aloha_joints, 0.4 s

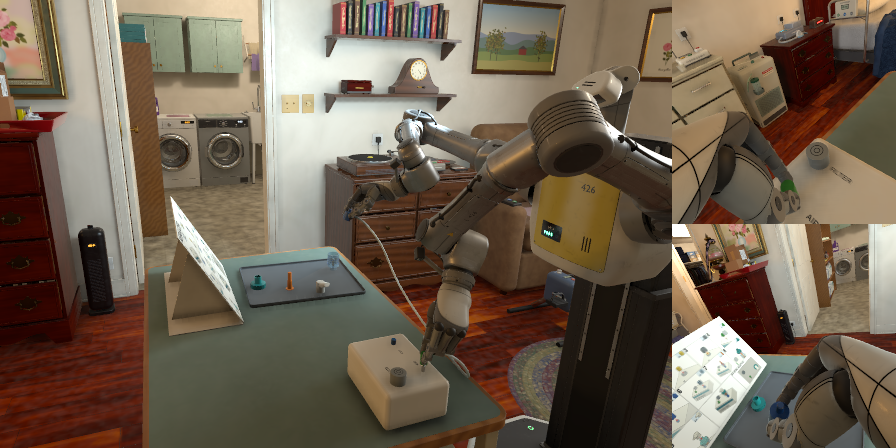R joints 70 93 -64 140 -138 97 -14, 529 -399 272, 76 7 -65, 9 -100 0, 7, tips 16 34 134, 17 64 135, 7 48 68, -11 46 60. L joints 114 31 -121 108 -105 72 -7, 570 103 125, 28 -14 -95, -42 -91 1, 2, tips 16 -37 133, 17 -62 135, 7 -48 68, -11 -47 61. Torso joints 656. Base. Camera 1042 799 658, -35 -89 -31, -93 36 2
[1.988, 0.537, -2.115, 1.884, -1.828, 1.256, -0.124, 0.02, 0.016, -0.037, 0.133, 0.017, -0.062, 0.135, 0.007, -0.048, 0.068, -0.011, -0.047, 0.061, 1.215, 1.622, -1.117, 2.445, -2.414, 1.694, -0.238, 0.06, 0.016, 0.034, 0.134, 0.017, 0.064, 0.135, 0.007, 0.048, 0.068, -0.011, 0.046, 0.060, 0.656, 0.000, 0.000, 0.000]

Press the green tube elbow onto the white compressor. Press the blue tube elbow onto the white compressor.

[1.984, 0.535, -2.116, 1.880, -1.831, 1.255, -0.125, 0.00, 0.021, -0.073, 0.115, 0.025, -0.027, 0.115, 0.007, -0.048, 0.068, -0.011, -0.047, 0.061, 1.215, 1.623, -1.117, 2.445, -2.413, 1.694, -0.238, 0.00, 0.020, 0.072, 0.117, 0.024, 0.030, 0.117, 0.007, 0.048, 0.068, -0.011, 0.046, 0.060, 0.656, 0.000, 0.000, 0.000]
